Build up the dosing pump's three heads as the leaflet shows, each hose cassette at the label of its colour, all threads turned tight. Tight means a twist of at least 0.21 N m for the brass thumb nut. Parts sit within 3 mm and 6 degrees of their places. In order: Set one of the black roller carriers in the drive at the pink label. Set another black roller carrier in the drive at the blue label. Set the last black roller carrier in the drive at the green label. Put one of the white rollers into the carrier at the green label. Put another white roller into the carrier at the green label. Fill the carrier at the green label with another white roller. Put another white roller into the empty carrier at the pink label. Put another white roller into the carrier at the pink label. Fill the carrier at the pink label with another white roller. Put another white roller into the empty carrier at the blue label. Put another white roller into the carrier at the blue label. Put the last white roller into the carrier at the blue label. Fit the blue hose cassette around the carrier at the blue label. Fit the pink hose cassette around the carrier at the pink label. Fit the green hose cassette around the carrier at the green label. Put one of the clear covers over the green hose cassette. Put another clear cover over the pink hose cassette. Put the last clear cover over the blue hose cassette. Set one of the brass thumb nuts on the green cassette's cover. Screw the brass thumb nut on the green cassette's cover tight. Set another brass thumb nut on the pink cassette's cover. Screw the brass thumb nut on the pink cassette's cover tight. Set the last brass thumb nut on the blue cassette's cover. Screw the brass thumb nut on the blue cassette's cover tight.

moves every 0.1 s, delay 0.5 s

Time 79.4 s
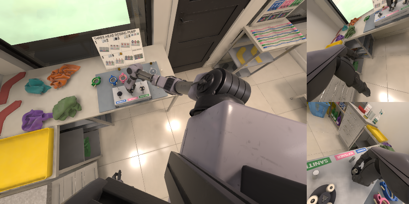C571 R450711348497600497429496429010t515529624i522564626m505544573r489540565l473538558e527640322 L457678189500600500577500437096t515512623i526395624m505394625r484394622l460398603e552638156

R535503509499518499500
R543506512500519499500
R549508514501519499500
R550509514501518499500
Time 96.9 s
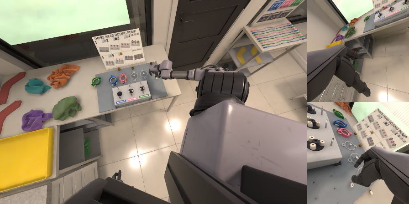C571 R501708386500600500418500558014t515527624i522566626m505544574r489540566l473537559e582626331 L457678189500600500577500437096t515512623i526395624m505394625r484394622l460398603e552638156

hold
hold
hold
R500505500
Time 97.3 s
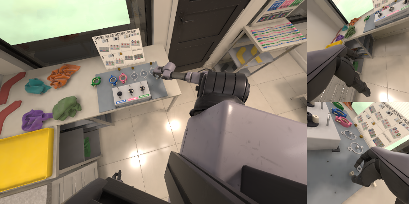C571 R507722390499600500418500558014t515527624i522566626m505544574r489540566l473537559e577631328 L457678189500600500577500437096t515512623i526395624m505394625r484394622l460398603e552638156

R501509500t500501500i500498500
R500510500t500505500i499495500
R501508500i499495500
R500504500t500504500i499494500
Rt500504500i499494500
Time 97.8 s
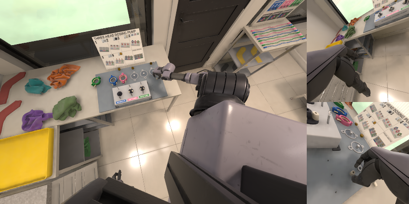C571 R507723390500600500418500558014t515527624i522566626m505544574r489540566l473537559e576632327 L457678189500600500577500437096t515512623i526395624m505394625r484394622l460398603e552638156

Ri499494500
Rt500504500i499494499
Rt501502499i500496498
Rt501507498i499493497m500500498r500500498l500500498
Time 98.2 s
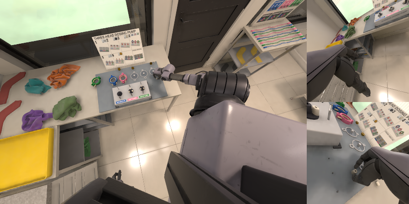C571 R507726390500600500418500558008t515530624i522562626m505544574r489540566l473537559e573634326 L457678189500600500577500437096t515512623i526395624m505394625r484394622l460398603e552638156

Rm500500497r500500497
Rt501508498m500500497r500500497l500500497
Rm500500497r500500497
Rm500500497r500500497l500500498
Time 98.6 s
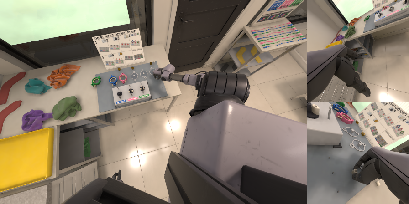C571 R507727390500600500418500558003t515533625i521557626m505544574r489540566l473537559e573634326 L457678189500600500577500437096t515512623i526395624m505394625r484394622l460398603e552638156

R500497500m500500497r500500497l500500498
R499485500
R497470499m500500497r500501498l500501498
R490457495
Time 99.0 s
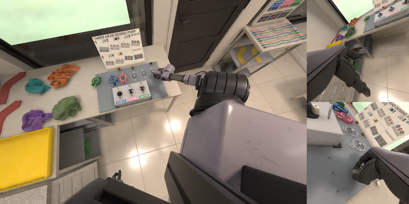C571 R507727390500600500418500558002t514533624i521556625m505544571r489540563l473537557e573634326 L457678189500600500577500437096t515512623i526395624m505394625r484394622l460398603e552638156

R481453489
R469457482
R460467477t502507498m500501499r500501499l500501499
R454479473
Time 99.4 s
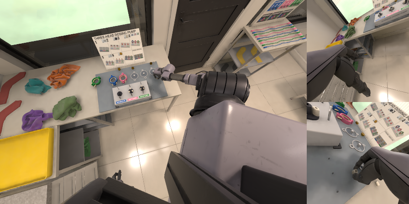C571 R507724390500600500418500558002t514534624i521556626m505544568r489540559l473537554e575633327 L457678189500600500577500437096t515512623i526395624m505394625r484394622l460398603e552638156

R450486471
R450492471
R448495471
R448496470
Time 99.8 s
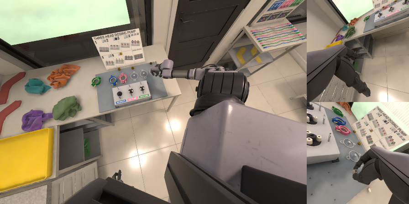C571 R500706386500600501418500558002t514534624i521556626m505544565r488541558l473538553e582625332 L457678189500600500577500437096t515512623i526395624m505394625r484394622l460398603e552638156

R449496471
R450496471
R448495471
R450496472
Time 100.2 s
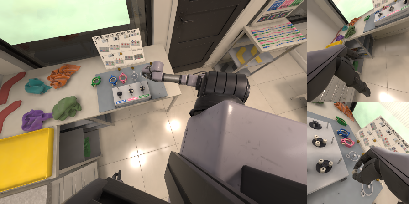C571 R480700375500600500418500558002t514534624i521556626m505545565r488542557l472539552e571636324 L457678189500600499577500437096t515512623i526395624m505394625r484394622l460398603e553638156

R450496471
R449498470
R449501471
R451508472
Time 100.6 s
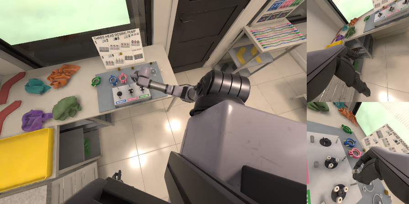C571 R458698362500600500418500558002t514534624i521556626m505545565r488542557l472539552e550648309 L457678189500600499577500437096t515512623i526395624m505394625r484394622l460398603e553638156

R455516474
R470523482
R486524492
R497517498
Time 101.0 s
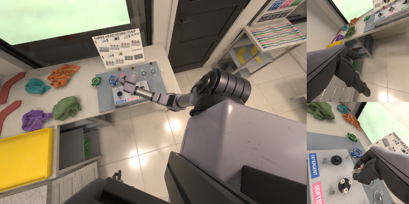C571 R437696350500600500418500558002t514534624i521556626m505545565r488542557l472539552e528650297 L457678189500600499577500437096t515512623i526395624m505394625r484394622l460398603e553638156

R500506500
hold
hold
hold
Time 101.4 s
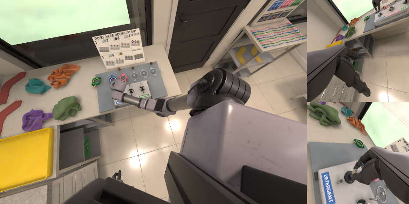C571 R419702340501600500418500557002t514534624i521556626m505545565r488542557l472539552e511646289 L457678189500600499577500437096t515512623i526395624m505394625r484394622l460398603e553638156

hold
R500501500500500501500
R501501500500500503500
R501502501500500503500
R501502501501500503500
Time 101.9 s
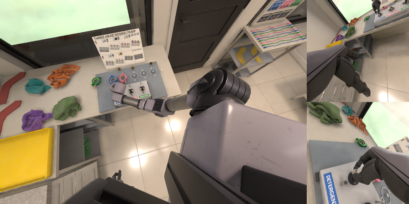C571 R418706339500600500418500558002t514534624i521556626m505545565r488542557l472539552e509645289 L457678189500600500577500437096t515512623i526395624m505394625r484394622l460398603e552638156

R500502500501500503500
R501503499500500503500
R501506500
R501509501t502505499i499494498
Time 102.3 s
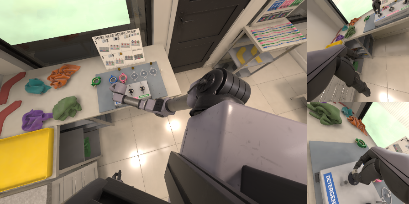C571 R419707340498600500418498558002t514534624i521556626m505545565r488542557l472539552e510645289 L457678189500600500577500437096t515512623i526395624m505394625r484394622l460398603e552638156

R500510500t501502500i500498500
R500508500t500499500i500501500
R500504500
Rt500499500
